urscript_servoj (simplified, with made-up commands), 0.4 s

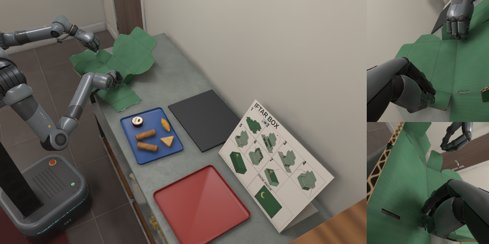R joints -1 31 -16 119 38 -50 -43, 561 -179 19, 52 -5 -85, 45 86 23, 2, tips 18 42 120, 25 61 124, 6 60 124, -14 59 121. L joints 31 43 -35 112 51 -52 -13, 610 75 99, 34 -8 -94, -46 86 -24, 0, tips 16 -41 123, 24 -52 125, 6 -50 124, -13 -52 121. Torso joints 634. Base. Camera -158 -1345 1128, 50 47 -73, 69 -73 0
right: servoj([-0.0110, 0.5368, -0.2846, 2.0783, 0.6669, -0.8737, -0.7431])
right: rq_move(250)
right: set_thumb([0.018, 0.042, 0.120])
right: set_index([0.025, 0.061, 0.124])
right: set_middle([0.006, 0.060, 0.124])
right: set_ring([-0.014, 0.059, 0.121])
left: servoj([0.5359, 0.7570, -0.6191, 1.9486, 0.8852, -0.9139, -0.2275])
left: rq_move(255)
left: set_thumb([0.016, -0.041, 0.123])
left: set_index([0.024, -0.052, 0.125])
left: set_middle([0.006, -0.050, 0.124])
left: set_ring([-0.013, -0.052, 0.121])
set_torso([0.634])
set_base([0.000, 0.000, 0.0000])

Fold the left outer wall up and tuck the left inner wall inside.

right: servoj([-0.0115, 0.5416, -0.2933, 2.0519, 0.6689, -0.8817, -0.7527])
right: rq_move(255)
right: set_thumb([0.018, 0.043, 0.120])
right: set_index([0.024, 0.047, 0.119])
left: servoj([0.4744, 0.6556, -0.5682, 1.9056, 0.6377, -0.9148, 0.0684])
left: set_thumb([0.017, -0.043, 0.122])
left: set_index([0.024, -0.049, 0.124])
left: set_middle([0.006, -0.049, 0.124])
